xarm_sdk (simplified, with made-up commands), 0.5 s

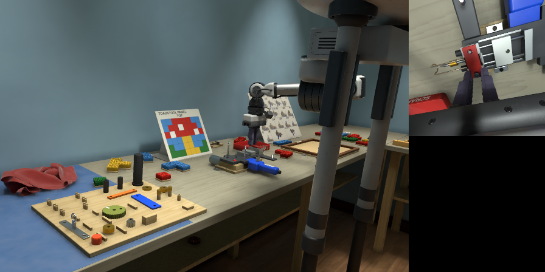R 632 -210 90, 0 0 -100, -5 100 0, 15. Base. Camera -254 925 397, 71 -68 -20, -68 -73 7
arm.set_servo_cartesian([632.3, -210.2, 89.8, 179.9, 0.1, -177.4])
arm.set_gripper_position(119)
base.move(0.0, 0.0, 0.0)

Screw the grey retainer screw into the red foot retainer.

arm.set_servo_cartesian([632.3, -210.2, 89.8, 180.0, 0.1, -188.9])
arm.set_gripper_position(3)
